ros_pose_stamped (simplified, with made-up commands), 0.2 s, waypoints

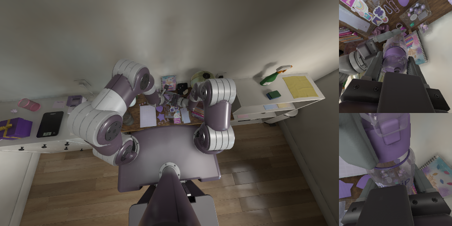R 466 -32 926, 57 77 -31, 75 -33 57, 71. L 411 -19 1006, 49 -29 -82, 74 63 22, 56. Camera 0 -7 1733, 37 -4 -93, -11 -99 0
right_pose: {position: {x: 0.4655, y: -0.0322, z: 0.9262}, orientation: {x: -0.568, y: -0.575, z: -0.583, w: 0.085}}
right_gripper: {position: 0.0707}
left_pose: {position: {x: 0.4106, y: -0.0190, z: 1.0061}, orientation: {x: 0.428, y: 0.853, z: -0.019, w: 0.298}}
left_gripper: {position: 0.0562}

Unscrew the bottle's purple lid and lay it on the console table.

right_pose: {position: {x: 0.4661, y: -0.0333, z: 0.9237}, orientation: {x: -0.571, y: -0.573, z: -0.582, w: 0.083}}
right_gripper: {position: 0.0608}
left_pose: {position: {x: 0.4019, y: -0.0143, z: 1.0213}, orientation: {x: 0.428, y: 0.852, z: -0.019, w: 0.302}}
left_gripper: {position: 0.0462}
